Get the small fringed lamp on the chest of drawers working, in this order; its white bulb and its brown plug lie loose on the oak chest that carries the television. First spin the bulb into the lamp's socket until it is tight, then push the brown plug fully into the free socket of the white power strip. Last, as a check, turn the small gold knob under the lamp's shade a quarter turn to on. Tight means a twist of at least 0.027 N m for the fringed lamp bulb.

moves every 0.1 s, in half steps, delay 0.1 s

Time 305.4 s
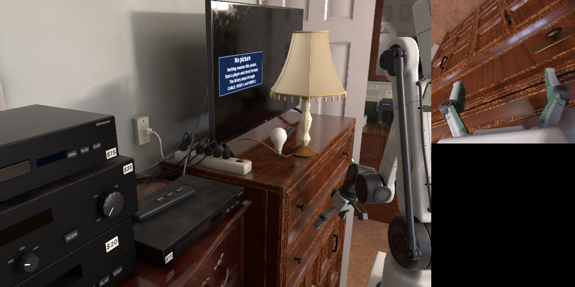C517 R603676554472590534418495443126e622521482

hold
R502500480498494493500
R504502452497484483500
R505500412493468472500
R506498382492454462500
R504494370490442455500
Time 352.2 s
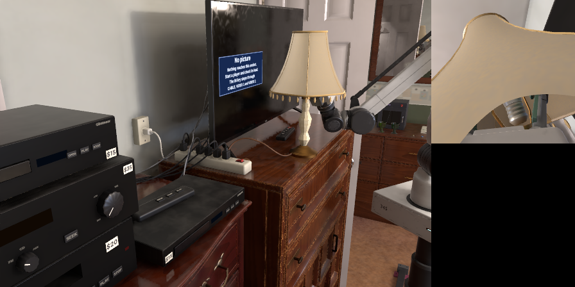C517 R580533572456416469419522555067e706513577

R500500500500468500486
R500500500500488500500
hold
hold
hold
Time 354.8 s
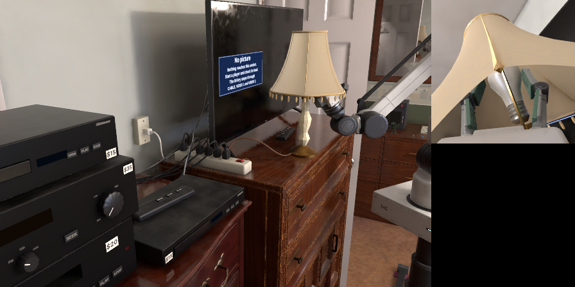C517 R580533571446416500465522591067e713513576

R499500501500402500500
R499502501501406499500
R497502500501416499500
R500502500501438499500
R500500500500464500486
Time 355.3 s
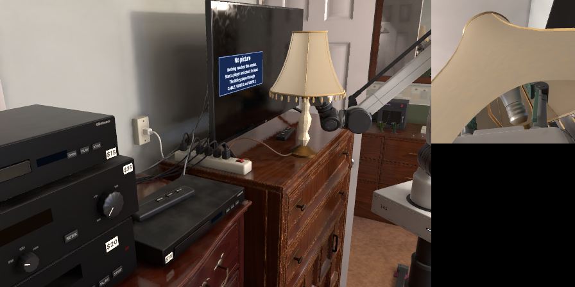C517 R580533572457416467418522552067e707513577

hold
R500500500
hold
hold
R501500499500514500500
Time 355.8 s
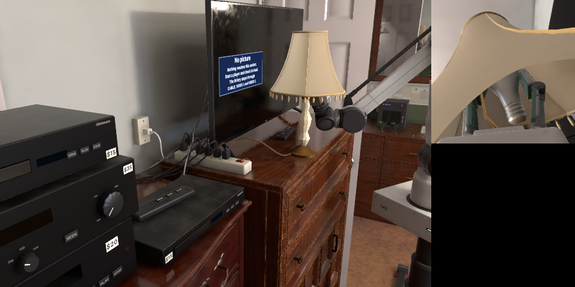C517 R580533572460416463413522543055e703513578

R501500499500534500497
R503500497500560500500
R503500497500580500500
R501500499500592500500
R501500499500598500500
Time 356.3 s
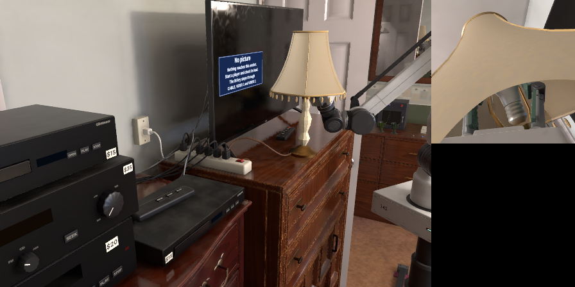C517 R580533572451416478431522569055e708513577

R501500499500592497500
R500500497500584497500
R500502497500564497500
hold
R499502499499516499512
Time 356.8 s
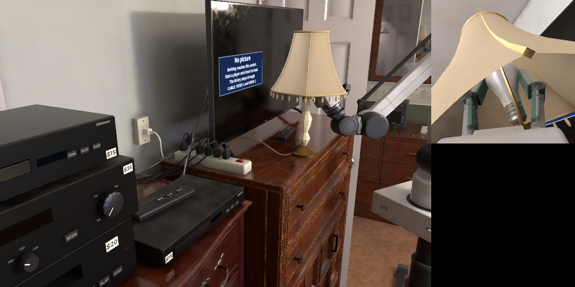C517 R580533571446416509481522596055e712513576

hold
hold
R500500500
R499498501500490500500
R499498501500470500500
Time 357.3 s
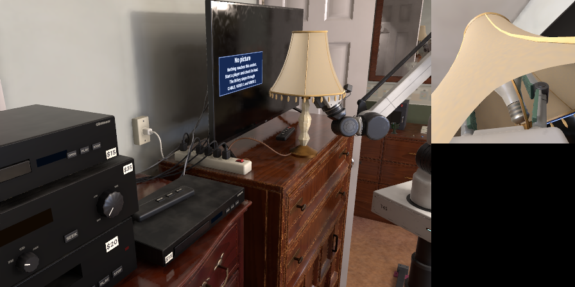C517 R580533571446416511484522596067e712513576

R500498503500444500500
R501500501500424500500
R501500501500410500500
R500500500500404500500
R497502500501404499500
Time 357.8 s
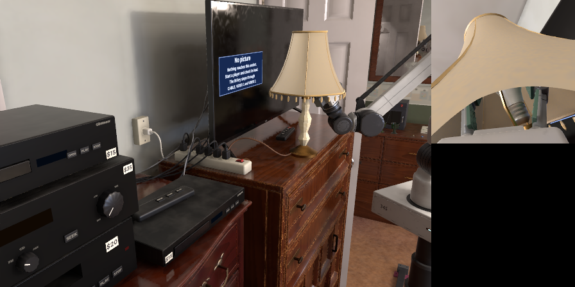C517 R581532571448416487445522580067e713513576

R496502502501414499500
R499502501501432499500
hold
R501500499500482500500
hold
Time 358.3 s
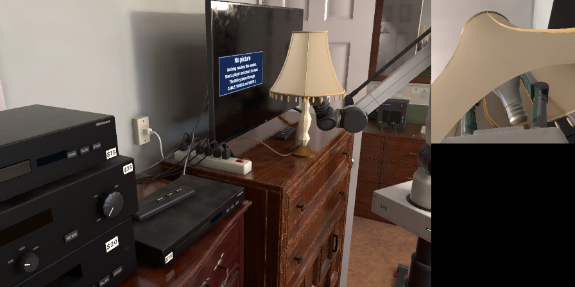C517 R580533572459416463413522544067e704513578

hold
hold
hold
R499500504500508500500
R497500506500516500486
R497500506500516500500
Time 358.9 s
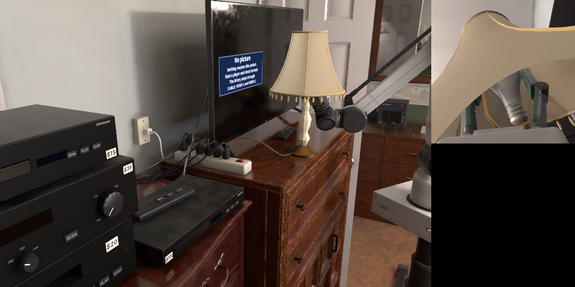C517 R580533572460416463413522544067e703513578

hold
hold
R500500500500504500500
R500500500500516500500
R500500500500532500497
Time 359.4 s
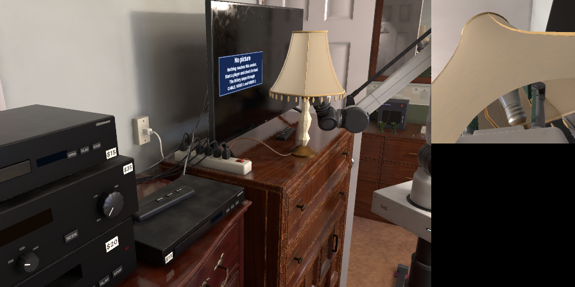C517 R580533572457416466417522550055e705513577

R500500500500542500500
R500502500500544500500
R500502500500532500500
hold
hold
